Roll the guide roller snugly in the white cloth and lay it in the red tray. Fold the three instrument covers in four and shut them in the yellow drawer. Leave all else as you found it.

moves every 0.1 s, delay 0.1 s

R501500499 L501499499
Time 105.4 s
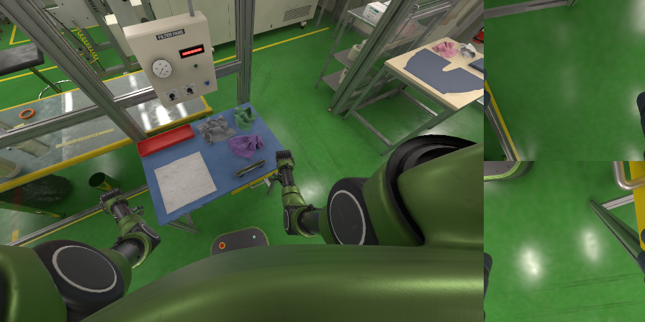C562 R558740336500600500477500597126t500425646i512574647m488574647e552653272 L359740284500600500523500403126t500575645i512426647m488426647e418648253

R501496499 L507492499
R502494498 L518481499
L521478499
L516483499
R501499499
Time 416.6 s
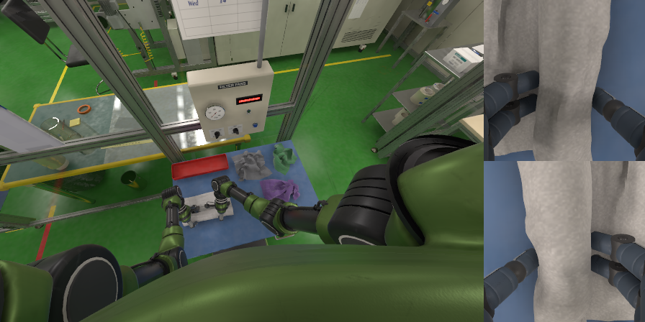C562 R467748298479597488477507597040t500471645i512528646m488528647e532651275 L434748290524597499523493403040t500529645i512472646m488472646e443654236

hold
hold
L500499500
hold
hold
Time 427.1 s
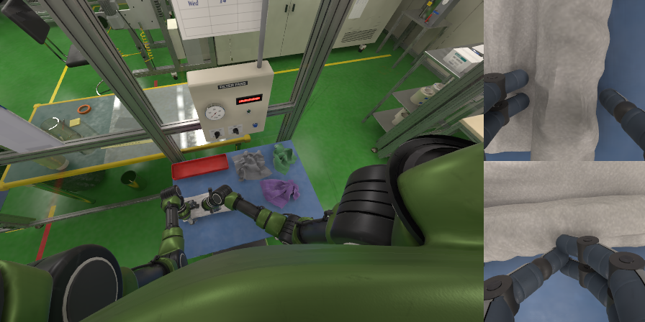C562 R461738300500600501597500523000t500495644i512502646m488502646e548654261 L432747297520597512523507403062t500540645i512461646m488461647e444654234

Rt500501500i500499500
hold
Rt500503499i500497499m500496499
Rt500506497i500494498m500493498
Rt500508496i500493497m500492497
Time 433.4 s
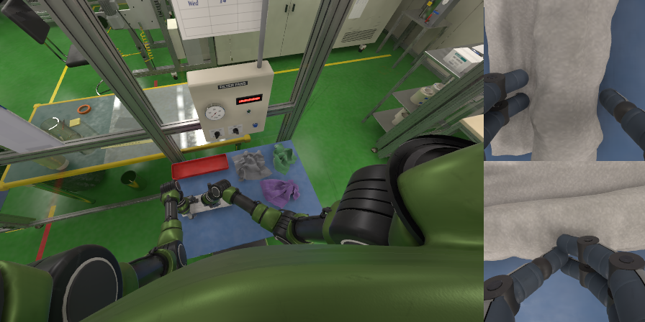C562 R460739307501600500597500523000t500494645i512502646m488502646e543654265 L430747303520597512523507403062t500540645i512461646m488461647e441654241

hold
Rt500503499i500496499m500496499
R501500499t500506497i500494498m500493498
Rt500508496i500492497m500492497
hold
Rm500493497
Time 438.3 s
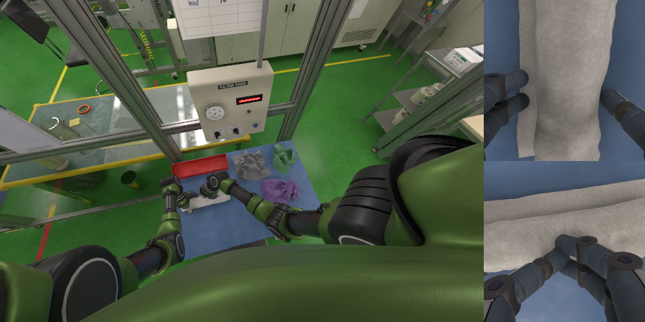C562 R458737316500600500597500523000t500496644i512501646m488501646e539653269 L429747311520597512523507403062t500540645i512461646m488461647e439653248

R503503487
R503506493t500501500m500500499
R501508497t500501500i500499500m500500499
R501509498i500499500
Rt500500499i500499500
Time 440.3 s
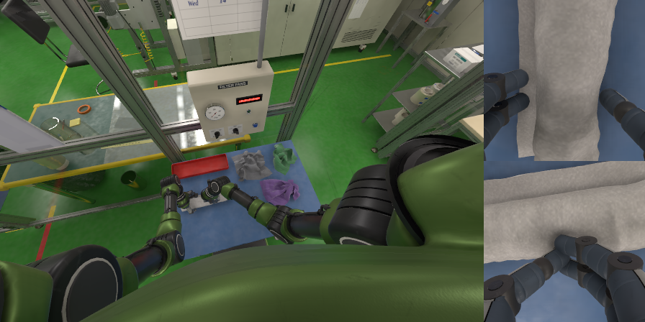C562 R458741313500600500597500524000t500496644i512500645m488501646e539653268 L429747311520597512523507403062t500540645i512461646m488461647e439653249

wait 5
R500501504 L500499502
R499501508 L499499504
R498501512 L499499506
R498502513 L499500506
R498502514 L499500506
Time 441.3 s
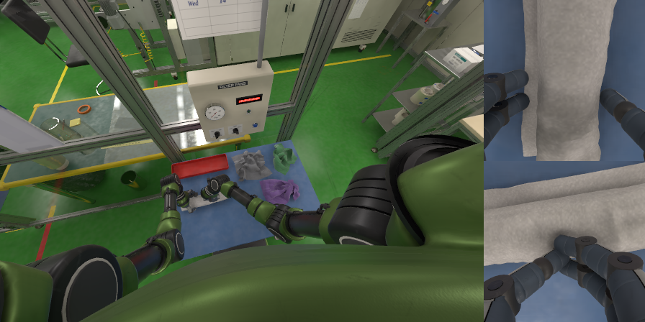C562 R457741317500600500597500523000t500496644i512500645m488501646e537652271 L428747313520597512523507403062t500540645i512461646m488461647e438652251

R498503513 L499500506
R498503513 L499500506
R498503512 L499499506
R498504512 L499499506
R499504512 L499499506
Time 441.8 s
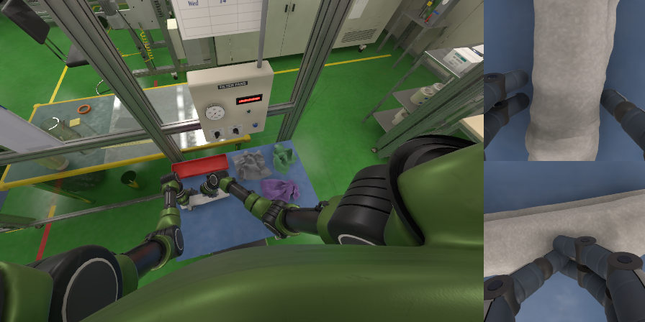C562 R456740323500600501597500524000t500496644i512499645m488501646e534651274 L428747316520597512523507403062t500540645i512461646m488461647e437652254

R499504513 L499500506
R499504513 L499500506
R499504513 L499499506
R500504513 L499499506
R500505513 L499499506
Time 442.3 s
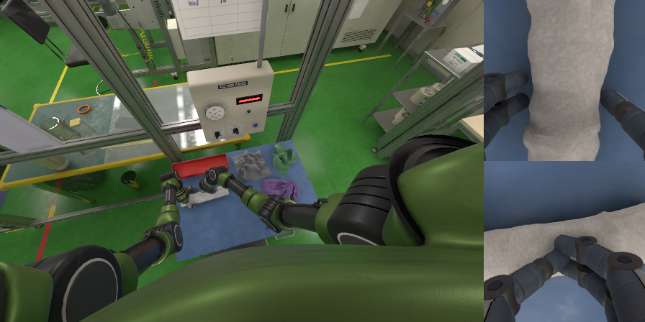C562 R454740328499600500597500523000t500496644i512500646m488500646e530650279 L427747318520597512523507403062t500540645i512461646m488461647e436651257

R500505512 L499499506
R501505508
hold
L501500500
hold
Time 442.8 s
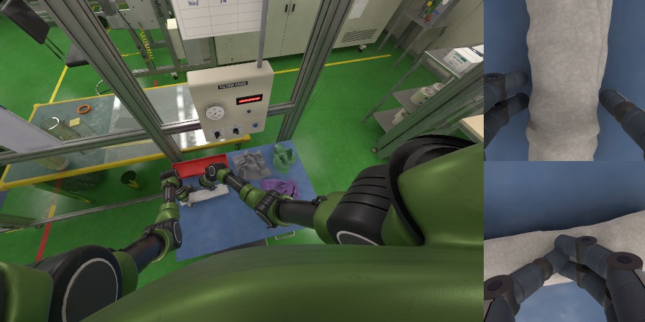C562 R453740331500600500597500523000t500496644i512500646m488499645e528648281 L427747319520597512523507403062t500540645i512461646m488461647e436650258

hold
hold
R504498498t500504498i500498498m500499499 L500497500t500503500i500497500m500497500
R505492498t500490501i500512501m500513502 L500495500
R507486498t500476502i500527502m500523502 L501492500501499501500
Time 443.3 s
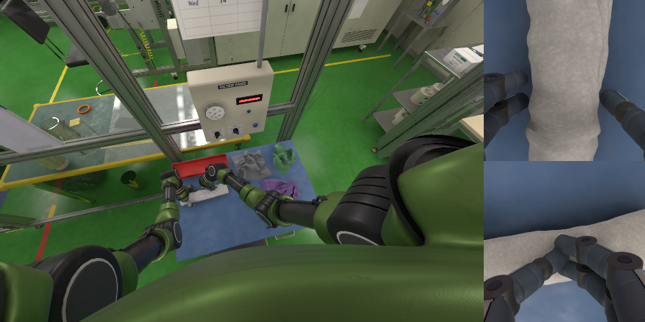C562 R454740331500600500597500524000t500495644i512502645m488501645e529649281 L427747320520597512523507403065t500542645i512459646m488460647e436650258

R509481498t500472502i500531501m500527501 L502490499502499502500
R512478497t500478501m500525501 L502488499503500503500
R516478496m500516500 L501486499503500503500
R519477496 L501485499503500504500
R522477496 L502484500503500504500
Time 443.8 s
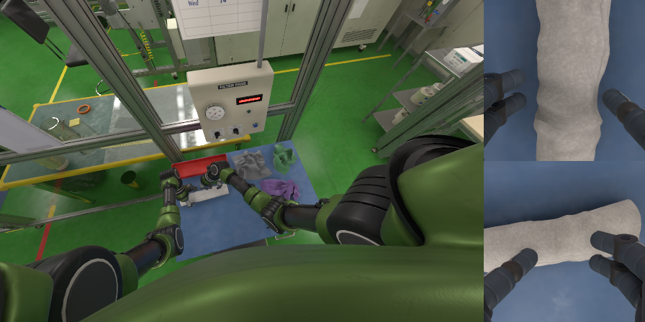C562 R459731330500600500597500523049t500466646i512532646m488532647e535651275 L427742320517597515524511403067t500543645i512458646m488459647e438652253

R526476496 L503485500503500504500
R530474494 L504487501503499504500
R537473492 L506490500503499504500
R542472491 L507492501503498504500
R547471490500500499500 L509494501503499504500
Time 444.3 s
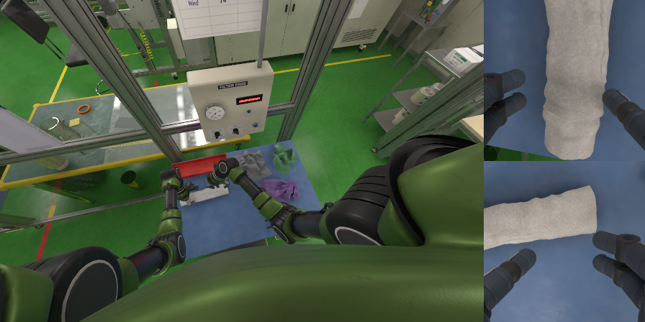C562 R472721328500600500597500523050t500466646i512533646m488533647e545654266 L428737320511598519524516404067t500543645i512458646m488459647e440653247

R550471490 L509495501503499504500
R551471489 L510495502502499504500
R551471488 L510496502502498504500
R551472486 L512497502503498504500
R551474484 L513499502504498505500
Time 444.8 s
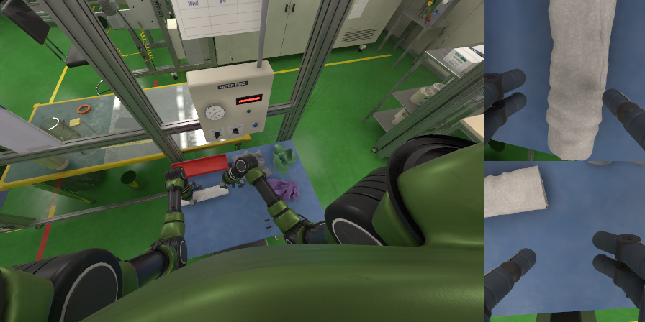C562 R493709324500600500597500523050t500466646i512533646m488533647e555654254 L432736321504597523525521405067t500543645i512458646m488459647e442653244

R551476482 L515500502505498505500
R552477481 L516500502505497506500
R552477481 L516501502505497506500
R552477480 L516501503505497506500
R551477480 L516501504505497506500
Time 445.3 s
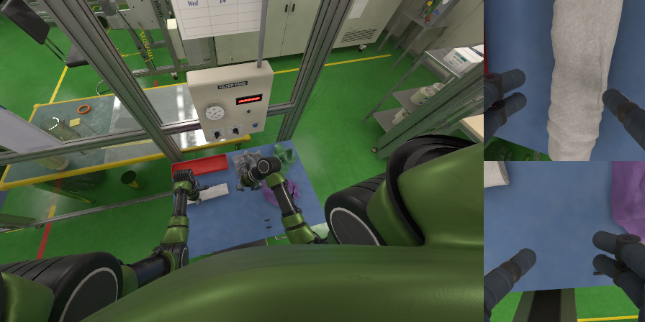C562 R514699316500600500597500523050t500466646i512533646m488533647e558652239 L438736323495596529526529408067t500543645i512458646m488459647e443654240

R548478481 L516501503505497505500
R535485486
L506500500
R506498497
hold
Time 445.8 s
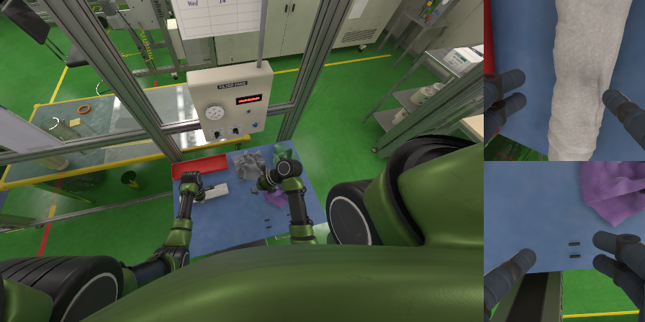C562 R527693312500600500597500523050t500466646i512533646m488533647e555650231 L442736324490594533527535410067t500543645i512458646m488459647e444654239

hold
hold
L500499499
hold
L499499499
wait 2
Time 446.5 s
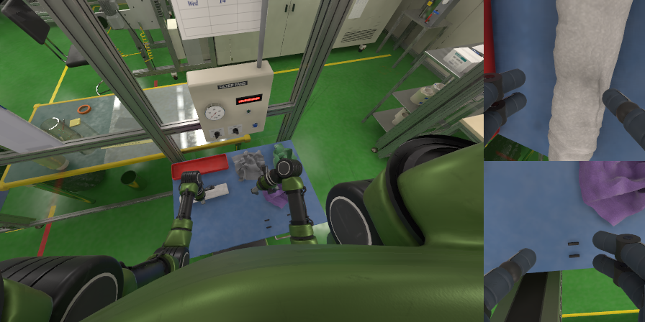C562 R527693312501600500597499523050t500466646i512533646m488533647e555650231 L442736324490594533527534410067t500543645i512458646m488459647e444654239

hold
L500503501494500499500t500499500i500501500m500501500
L500507502488501497500t500495500i500503500m500503500
L500510503484501496500t500499500i500501500m500501500
L500511503484501495500t500496500i500504500m500504500
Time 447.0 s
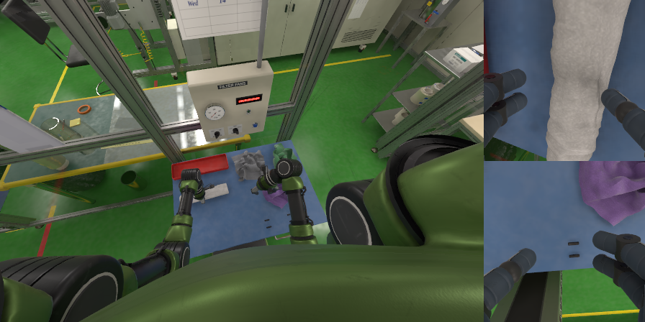C562 R527693312501600500597499523050t500466646i512533646m488533647e555650231 L441738325493597524527525407063t500540645i512460646m488460647e443653246

L500511502488500497500t500501500i500500501m500499500
L500511501493500498500m500499500
R500499498 L500512499496500499500i500499500m500499500
L500512499
L500513499
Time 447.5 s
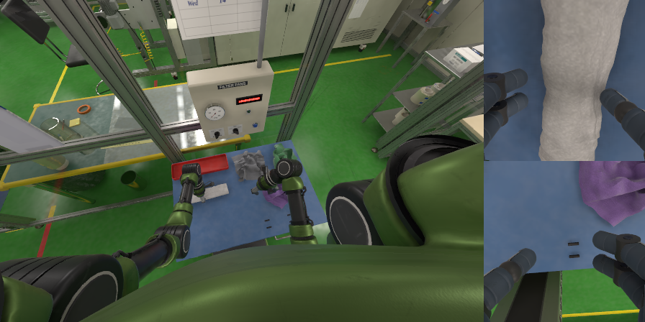C562 R527693311501600500597499523050t500466646i512533646m488533647e555650231 L442744325496599512528512405064t500541645i512460647m488460647e443651256

L500513500499500500500
L500513500
L500512499499500499500
L501508499
hold
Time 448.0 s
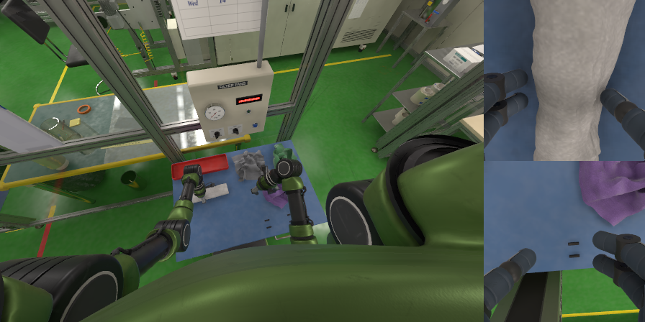C562 R527693311501600500597499523050t500466646i512533646m488533647e555650231 L442749325497599511528511405064t500541645i512460647m488460647e443650260

L500501499500500500500
hold
L500499499
hold
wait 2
L500500499t500492500i500508500m500508500
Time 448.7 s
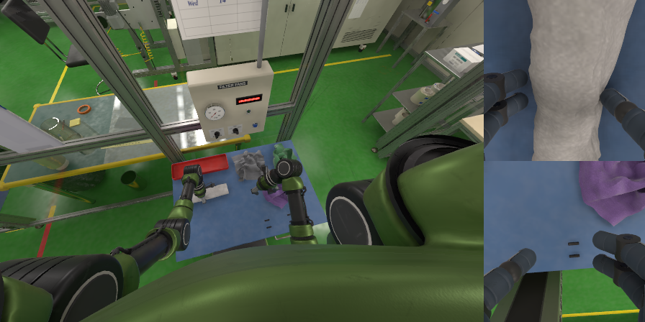C562 R527693311501600500597499523050t500466646i512533646m488533647e555650231 L442749325497599510528511405064t500541645i512460647m488460647e443650260

L500500498t500488500i500512500m500512500
Lt500488500i500512500m500512500
L500500497t500498500i500502500m500502500
Lt500490498i500508499m500508499
L500500497t500498500i500502500m500502500
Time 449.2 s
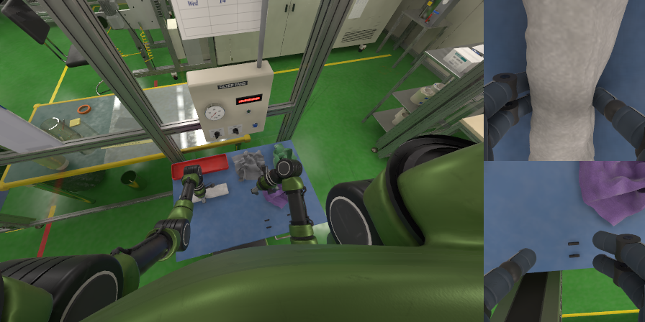C562 R527693311501600500597499523050t500466646i512533646m488533647e555650231 L442749324497599510528511405043t500530645i512470647m488470647e443650260

L500500497499499500500t500489498i500509498m500509498
Lt500481494i500515496m500515496
L501500498t500476491i500519494m500520494
Lt500477492i500519495
hold
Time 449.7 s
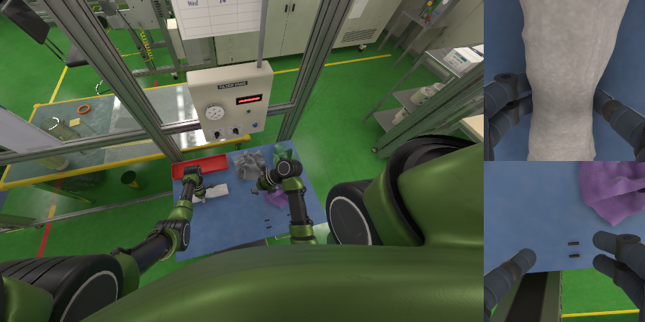C562 R527693311501600500597499523050t500466646i512533646m488533647e555650231 L442749324497600509529510405038t500527644i512472646m488472646e443650260

hold
hold
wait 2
L500497499501500500500
L500495499
L500493499
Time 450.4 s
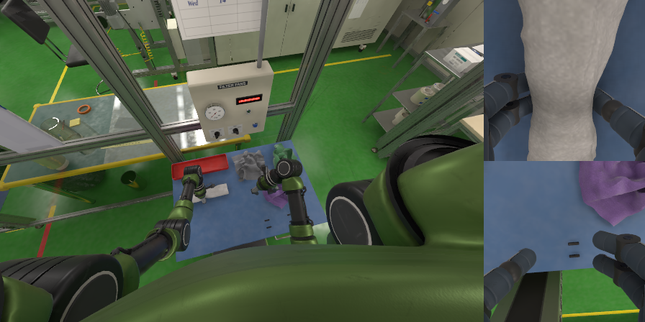C562 R527693311501600500597499523050t500466646i512533646m488533647e555650231 L442749324497599510528510405038t500527644i512472646m488472646e443651259

L500492499501500500500
L500492499
L500492499501501500500
L500492499
L500491499
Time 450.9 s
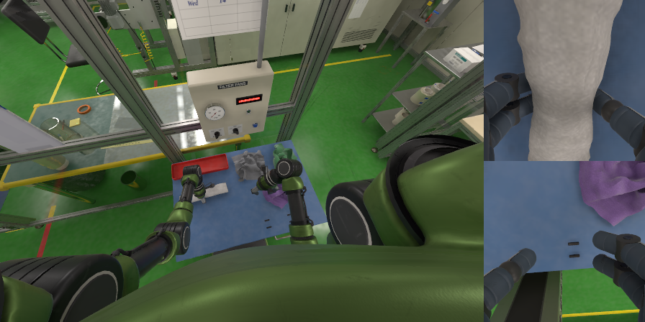C562 R527693311501600500597499523050t500466646i512533646m488533647e555650231 L442747324497599511528511405038t500527644i512473646m488472646e443651257

L500491499501500500500
L500491499
L500492499
L500492499
L500494499501500501500
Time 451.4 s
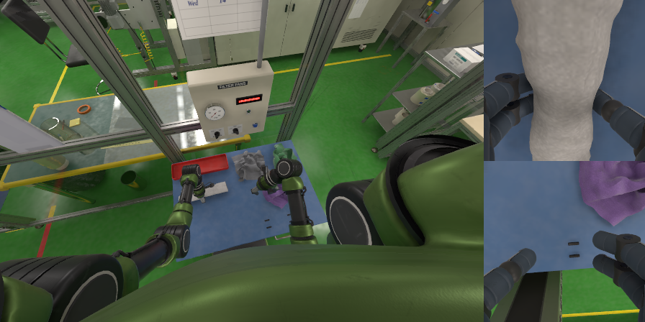C562 R527693311501600500597499523050t500466646i512533646m488533647e555650231 L442744324497599512528512405037t500527644i512473646m488472646e443652255

hold
hold
L501499499500500500500
hold
hold
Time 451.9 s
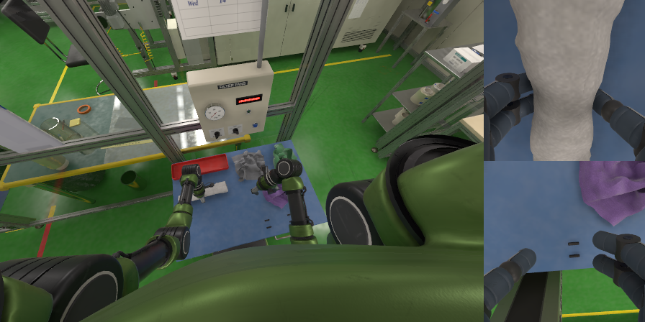C562 R527693311501600500597499523050t500466646i512533646m488533647e555650231 L442743324497599512528513405037t500527644i512473646m488473646e443652254

hold
L500494500501500500500
L499489500502500501500
L499485501503500501500
L499484501504500501500i500518495
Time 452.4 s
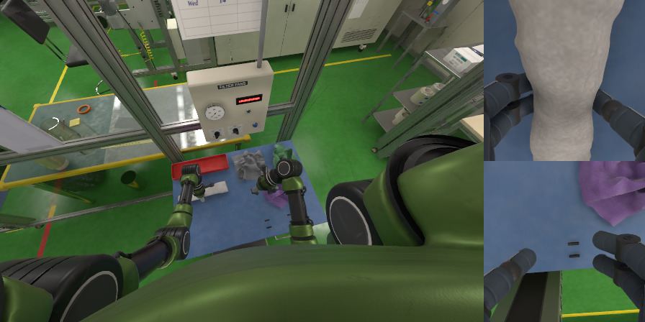C562 R527693311501600500597499523050t500466646i512533646m488533647e555650230 L442741324496599513528514405037t500527644i512473646m488473646e443652252

L499484503504500501500
L498485504504500501500
L497485508504500502500
L497485512504500502500
L496485516504500502500
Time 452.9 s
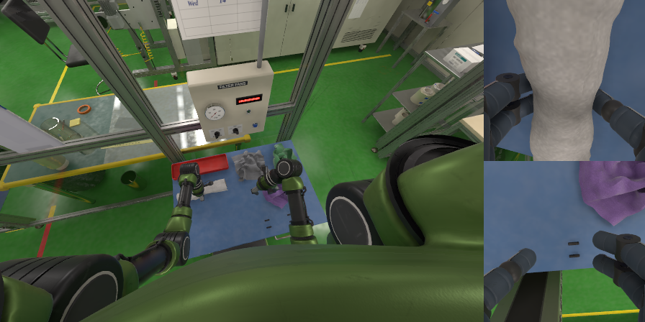C562 R527693311501600500597499523050t500466646i512533646m488533647e555650231 L441735326495598519527520406037t500527644i512473646m488473646e443653250

L495485518504501501500
L494486520505501501500
L494487521505501501500
L494489522t500477492
L494491524503501501500
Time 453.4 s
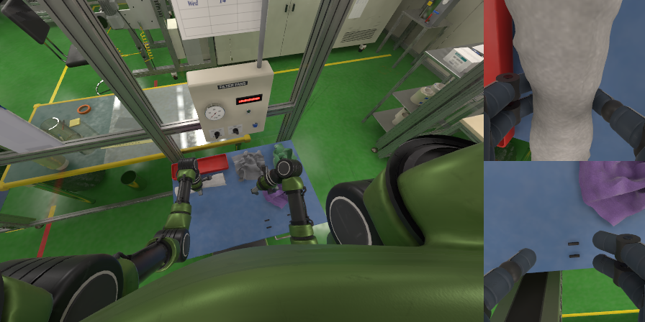C562 R527693311501600500597499523050t500466646i512533646m488533647e555650231 L439730335493597525526526407037t500527644i512473646m488473646e443652254

L493493526
L492495528502500501500
L492496529
L492497529
L493498529501500501500
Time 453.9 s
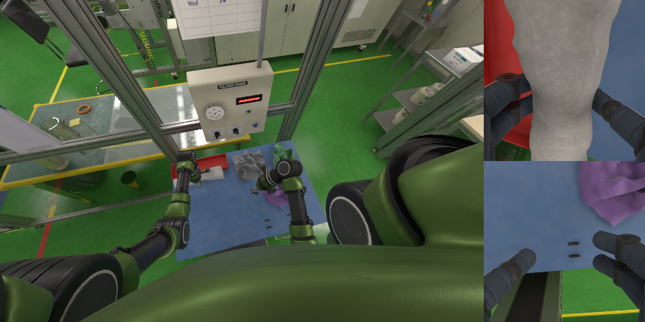C562 R527693311501600500597499523050t500466646i512533646m488533647e555650230 L436728346493596528526528408037t500527644i512473646m488473646e441649265

L493498529501501501500
L493497530502501501500
L492497529
L493497529
L493497527501500500500
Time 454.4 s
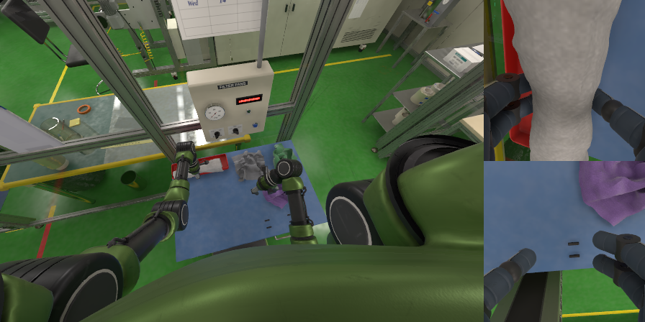C562 R527693311501600500597499523050t500466646i512533646m488533647e555650230 L432728359492595529525530408037t500527644i512473646m488473646e440642278

L494497524
L494498521502500500500
L495498518
L496498516502500501500
hold
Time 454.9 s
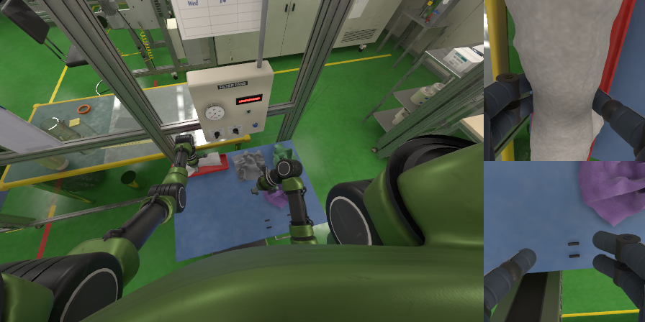C562 R527693311501600500597499523050t500466646i512533646m488533647e555650230 L430728369492595531525532408037t500527644i512474646m488473646e438635289

L499498505
hold
L500498499
hold
hold
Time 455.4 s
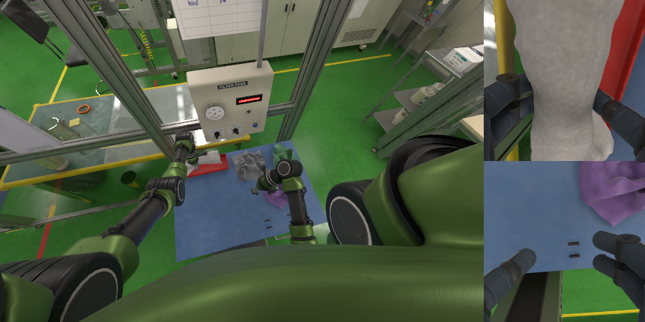C562 R527693311501600500597499523050t500466646i512533646m488533647e555650230 L429728371491595531524533409037t500527644i512474646m488473646e438633291

hold
hold
hold
R500501499 L500497499
R500505499e500505502 Le500507497
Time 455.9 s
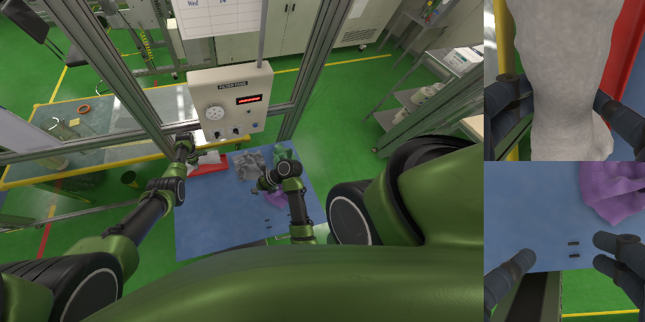C562 R527693311501600500597499523050t500466646i512533646m488533647e555650230 L429728371491595531524533409037t500527644i512474646m488473646e438634291

R500510499e500510502 Le500514494
R500514499e500516502 Le501522492
R500517499e500519501 Le501526491
R500520499e500522501 Le501529491
R501523499e500525501 Le501531491
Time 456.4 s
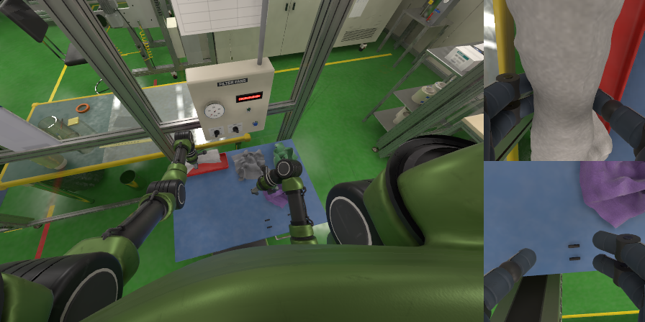C562 R527693311501600500597499523050t500466646i512533646m488533647e555651230 L429723371491595531524533409037t500527644i512474646m488473646e438637288

R501525499e500526501 Le501531492
R501525498e500527501 Le500531493
R500524498e500526501 Le500529495
R500523498e500524501 Le500527496
R500521499e500522502 Le500523497
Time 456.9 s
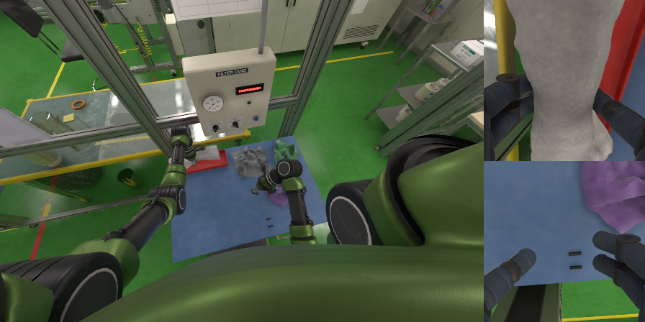C562 R527693311501600500597499523050t500466646i512533646m488533647e555650230 L429711371491595531524533409037t500527644i512474646m488473646e439638285

R500518499e500519502 Le500519499
R500514499e500515502 L501499499
R500509499e500510501
hold
hold
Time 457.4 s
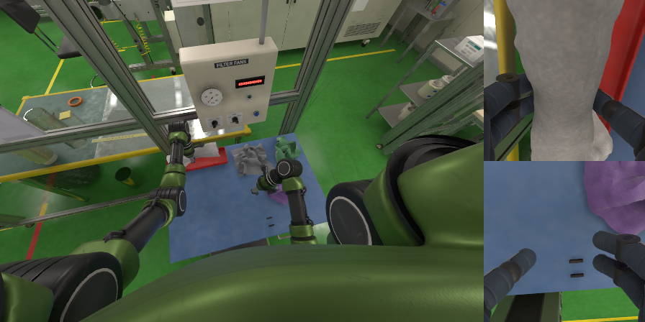C562 R527693311501600500597499523050t500466646i512533646m488533647e555650230 L429706371491595531524533409037t500527644i512474646m488473646e439639284

hold
L499499502
L497498506501500500500
L496498509
L496498510502500500500
L497498510
